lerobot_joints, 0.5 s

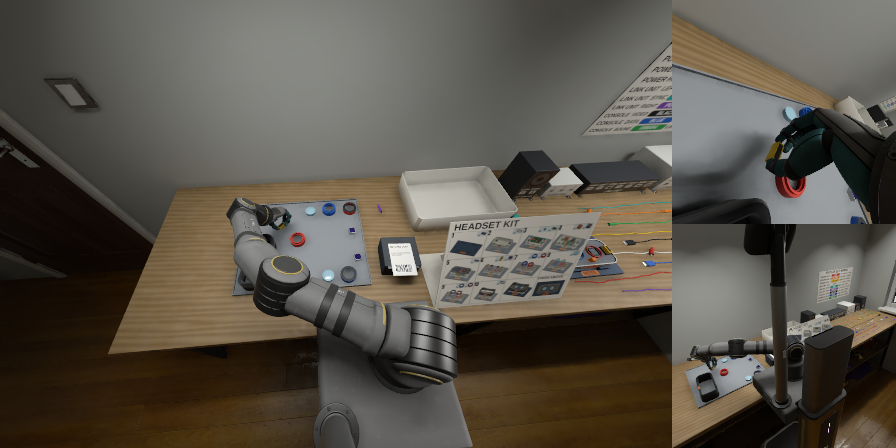R joints -71 78 -54 58 18 60 88, 512 311 844, 0 0 -100, 69 -72 0, 21, tips 13 22 104, 18 57 105, 3 54 105. Torso joints 578. Base. Head -5 55. Camera 11 154 1540, 57 -5 -82, -9 -100 0
{"j1.pos": -70.9, "j2.pos": 78.0, "j3.pos": -53.8, "j4.pos": 58.5, "j5.pos": 18.4, "j6.pos": 59.6, "j7.pos": 87.8, "grip.pos": 26, "thumb_x.pos": 12.6, "thumb_y.pos": 21.9, "thumb_z.pos": 104.1, "index_x.pos": 18.4, "index_y.pos": 57.3, "index_z.pos": 105.3, "middle_x.pos": 3.1, "middle_y.pos": 53.7, "middle_z.pos": 104.6, "t1.pos": 578.3, "forward.pos": 0.0, "left.pos": 0.0, "turn_left.pos": 0.0, "pan.pos": -5.1, "tilt.pos": 55.0}

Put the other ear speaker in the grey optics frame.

{"j1.pos": -71.1, "j2.pos": 76.9, "j3.pos": -54.1, "j4.pos": 58.8, "j5.pos": 18.0, "j6.pos": 60.4, "j7.pos": 87.4, "grip.pos": 8, "thumb_x.pos": 13.9, "thumb_y.pos": 32.7, "thumb_z.pos": 100.8, "index_x.pos": 17.6, "index_y.pos": 49.0, "index_z.pos": 103.2, "middle_x.pos": 3.7, "middle_y.pos": 50.7, "middle_z.pos": 103.4, "t1.pos": 578.2, "forward.pos": 0.0, "left.pos": 0.0, "turn_left.pos": 0.0, "pan.pos": -5.1, "tilt.pos": 55.0}
